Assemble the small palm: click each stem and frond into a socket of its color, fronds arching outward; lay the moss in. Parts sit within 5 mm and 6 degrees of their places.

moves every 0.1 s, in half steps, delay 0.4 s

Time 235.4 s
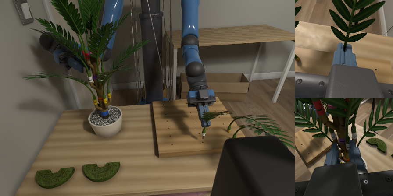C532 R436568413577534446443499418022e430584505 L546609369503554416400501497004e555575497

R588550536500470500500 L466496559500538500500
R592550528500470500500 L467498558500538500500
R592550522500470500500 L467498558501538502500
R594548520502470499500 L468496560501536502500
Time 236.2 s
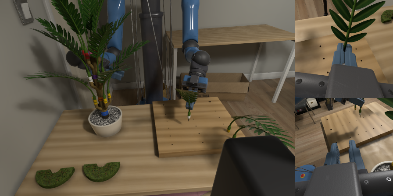C532 R470589433592534481480499402022e444591515 L534605391464555425410501544004e560586514

R581546526500474500500 L469496562500536500500
R565536520500478500500 L469496564502536499500
R544524514500484500500 L469496564502538499500
R521512508 L471496563500538500500
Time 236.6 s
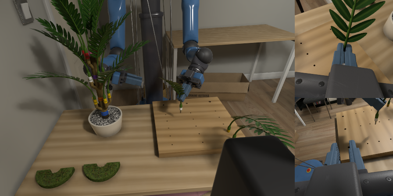C532 R490600438594534504504500400022e450591514 L527604405444555437425501567004e562589520

L472496565501536502500
L472496565502536501500
L472496565502538499500
L473496563500536500500
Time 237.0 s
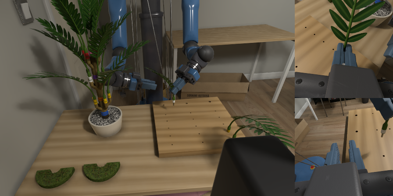C532 R505608443592534519521500402022e454590511 L520603419430555455447501585004e562590523

L476496558500534500500
R500500500 L481498548502528499500
L487498533502520499500
L493498517
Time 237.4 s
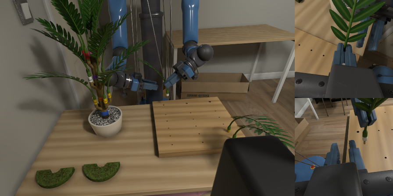C532 R506608443592534520521500402022e454590511 L514602433420555476472501596004e562591524

hold
hold
R502500501
R516504504
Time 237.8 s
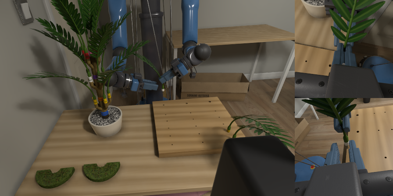C532 R506608443592534520521500402022e454590511 L510602444417555494493500600004e561591524

R529510506
R532512509
R530510508502500499500
R525508505
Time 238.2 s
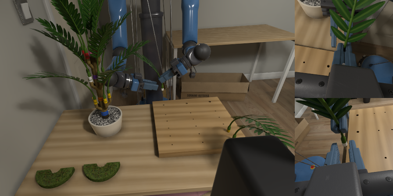C532 R506609443592534520521500402022e454590511 L509602444417555495494500600004e561591525

R518506503
R509504503
hold
hold
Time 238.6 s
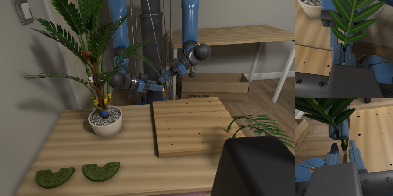C532 R513611445592533520521501402022e456591513 L509602444417555495493500600004e561591524

R500498500500500500478
hold
hold
R500500500
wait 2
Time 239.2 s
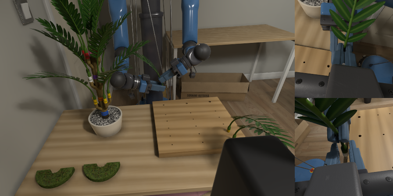C532 R515612445592533520521501402022e457591513 L509602444417555495493500600004e561591525

L500500500498500501514
hold
L500498500500500500500
hold
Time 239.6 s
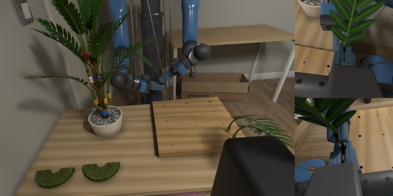C532 R515612445592533520521501402010e457591513 L509602444417555495493500600004e561591525

hold
hold
L502498501500500500540
L517486501500500500540
L530470503499500502540
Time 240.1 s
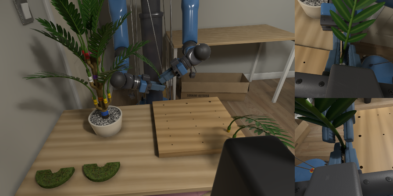C532 R515612445592533520521501402010e457591513 L509602444417555495493500600018e561591524

L537454503500500506529
L534444502501500510500
L532430501498502513500
L528426502498502515500
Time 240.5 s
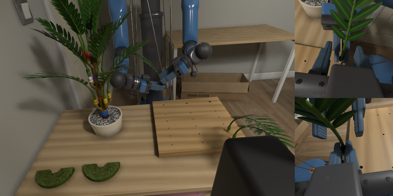C532 R515612445592533520521501402010e457591513 L512599444416555494493500600054e562591524

L521432502500500515500
L517446501500500513500
L511470501
hold
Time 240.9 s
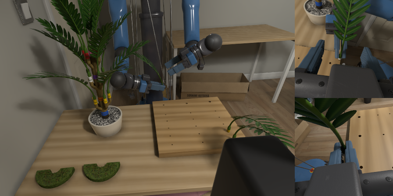C532 R515612445592533520521501402010e457591513 L519586445412547494494501600076e565590522

hold
hold
R486490496499508498500 L509508489500490500500
R472478490499518498500 L522516475499480498460
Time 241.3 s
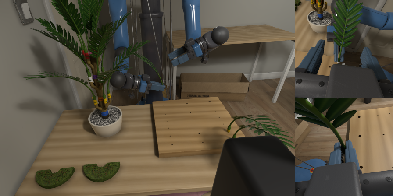C532 R515612445592533520521501402010e457591513 L523577445409541494494500600076e567589519

R458468486499528496500 L531520463501472496460
R450462482498534494500 L537526455501466496460
R446460481498536494500 L540528452501464496500
R446460481498536494500 L542528452501464496500
R444460480498536494500 L542528452503462495465
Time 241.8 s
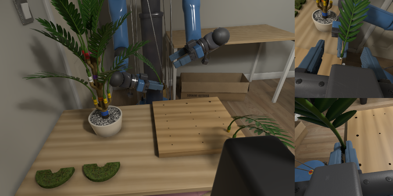C532 R512610444593533514515500401010e456592516 L525578442410542488487500599076e567589521

R444460480498536494500 L542530452503462495500
R444460480498536494500 L544528451501462496500
R444460480496536495500 L544528453503464495500
R442460480496538495500 L544528453503464495500
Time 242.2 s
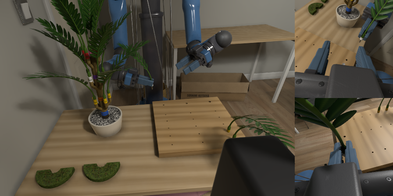C532 R500601440595529488488499401010e453594526 L533584432418545465461500592047e568590524

R442460480496538495500 L544528453503462497500
R440462481496536495500 L543528456503462497500
R440460481495536497500 L543528456503462497500
R442460480495536497500 L545528455503462497500
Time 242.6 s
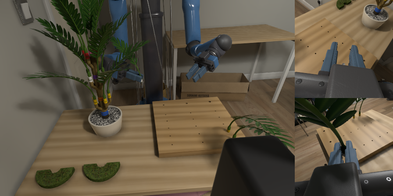C532 R487592435589525462461499408010e453595533 L543591421432548445437500578026e568591527

R442458480494536495500 L545528455503464497500
R439458479494536495500 L545528455503464497500
R439456479495538497500 L545528457504462499500
R439456479495538497500 L543528457504462499500
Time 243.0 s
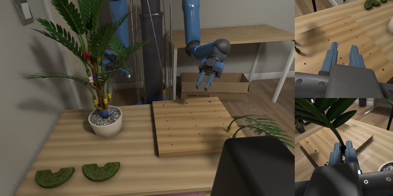C532 R474583431575521438437498423010e454596539 L553597411451551429418500557026e568591527

R439454479495536497500 L543526457504462499500
R442456476496534499500 L544526459506464498500
R448460472496532499500 L543526462506466498500
R464470471496526499500 L534522469504472499500
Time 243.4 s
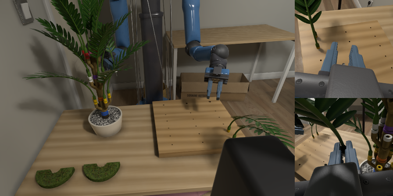C532 R461574426556517419418497443010e455596542 L563604401473554420405500532026e567591525

R479482473496518499500 L525514478502480499500
R495494470 L514508490500488500500
R505502469500502500500
R505504482
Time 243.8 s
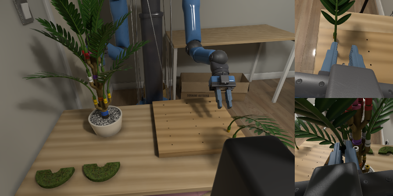C532 R448565421533513406406497466010e454596541 L573610392496557418400501505026e566588518

R503502495
hold
hold
R498502501 L501508489
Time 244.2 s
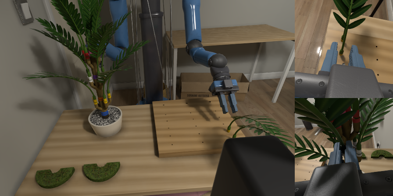C532 R446563414525511404403497474010e453596536 L576612389504557418400501495026e566587516

R498504501 L501516477502498499500
R498508499504500501500 L501518475
R499510498509500501500 L499516475
R501512496513500502500 L500516479
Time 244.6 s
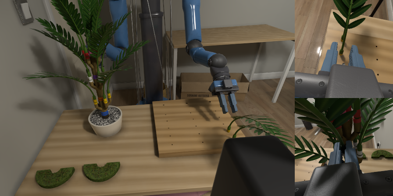C532 R446563413525511404403497474010e453596536 L576612389504557418400501495026e566587516

R501512496517500501500 L501512483
R501512496521500502500 L500510485499498498500
R500514494521500502500 L500506487
R501520496517500501500 L500504494500500500500
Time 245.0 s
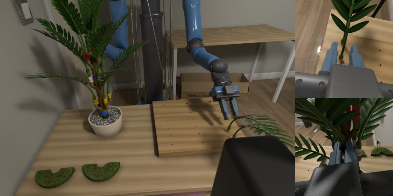C532 R446565413525516405403497474010e453596535 L576616383505558419400501495026e566585511

R501524498511500501500
R500528500
R500538500
R499546498
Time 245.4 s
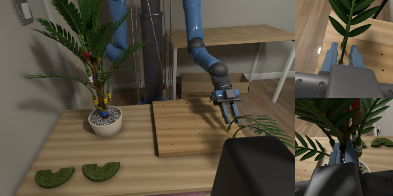C532 R446568412525530408403500474010e451595530 L576618380506558419400502494026e566582507

R499552498
R499552498
R499550498
R499538498515498502500
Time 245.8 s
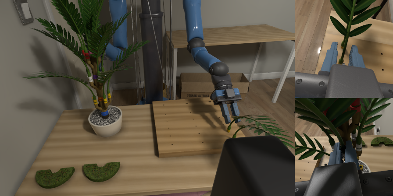C532 R446569412524529407403499474010e451595530 L576618380506558419400501494026e566582507

R499524498
R499510498
R500498500
R500496500
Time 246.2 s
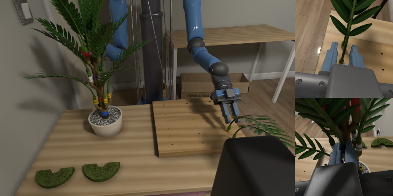C532 R446569412524528407403499474010e451595531 L577618380506558418400501494026e566582507

R500498500
hold
hold
hold
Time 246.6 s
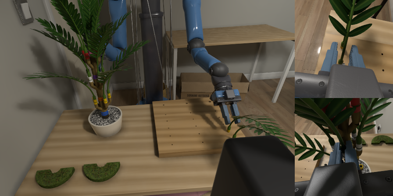C532 R446569411525532409404500473010e451595529 L576619380506558419400502494026e566583507

R500500500500500500500
hold
hold
hold
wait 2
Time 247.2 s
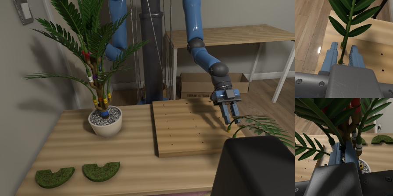C532 R446569411525532409404500473010e451595528 L576618380506558419400502494026e566582507

hold
hold
R500500500500500500512 L500500500500500500473
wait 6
L501498502498500501500
L501494504494500500500
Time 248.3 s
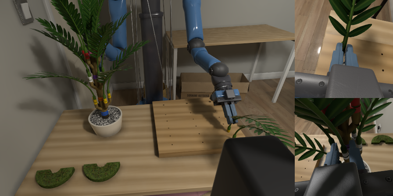C532 R446569411525532409404500473022e451595528 L576618380506558419400502494005e566582507

R496494514 L501480504494500500500
R492486534502500501500 L501460502496500501500
R496488543502498501500 L499452502
R505498538500494500500 L497456503500502500500
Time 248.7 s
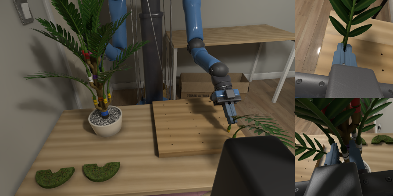C532 R446569411525532409404500473022e451595528 L576618380506557418400501494004e566583507

R528518531500484500500 L485468511500510500500
R552538528500474500500 L473478521500520500500
R571552527500468500500 L460488533500528500500
R581556526500464500500 L452494540500534500500
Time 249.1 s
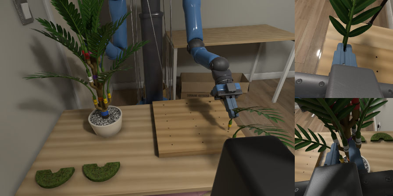C532 R445567418526533409404500472022e451595531 L576610381505555417400501494004e566583509

R586558522500462500500 L447496545500536500500
R589556517502460499500 L445500546500538500500
R591554512502460499500 L445502546500538500500
R593552511500462500500 L445500546500538500500
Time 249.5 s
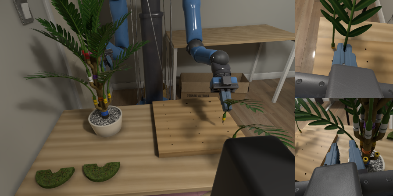C532 R458576424544534417411500454022e454596538 L569606386491555417401501511004e566585513

R593550511500462500500 L444498549501540502500
R591550512500462500500 L446496550501538502500
R591552512500462500500 L446498550500538500500
R590552512501462502500 L446500550500540500500
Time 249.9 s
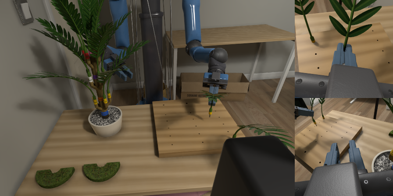C532 R478589428566534433429500430022e455596541 L557606396469555423408501538004e566588519

R588552513501462502500 L446498550500538500500
R585550512500462500500 L446498550502538499500
R572544511500468500500 L447500552502538499500
R555532508501476502500 L449498551501538502500
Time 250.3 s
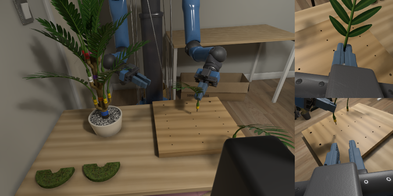C532 R498600430583534455452500412022e455596536 L545605407448555435423501563004e566590523

R533520507501484502500 L449498551501538502500
R513508502 L451498551500538500500
R502500499 L459498544500532500500
L469500535502524499500
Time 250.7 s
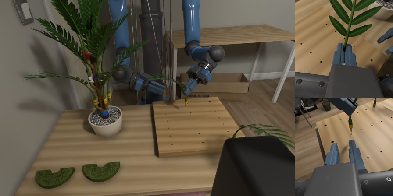C532 R515611433591534477476500403022e456594527 L533605419432556453444501583004e566590524

L481500520502516499500
L492500507
hold
hold
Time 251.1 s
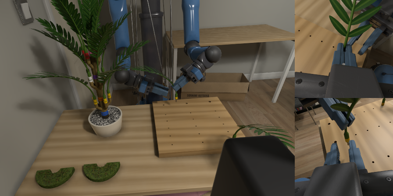C532 R519612433592534482481500402022e457594523 L524605429422555472467501594004e565590523

R502500499
R514506498
R528510496501500498500
R534512494
R529510493502500499500
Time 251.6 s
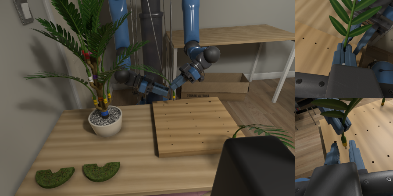C532 R519612433592535482481500402022e457594523 L522605431421556476471501596004e564590522

R524508495
R518506497
R510502499
hold
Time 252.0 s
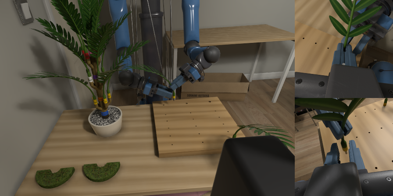C532 R524615432592534482481501402022e458593522 L522605430421556476471501596004e564590522

hold
R498500501500500500478
hold
hold
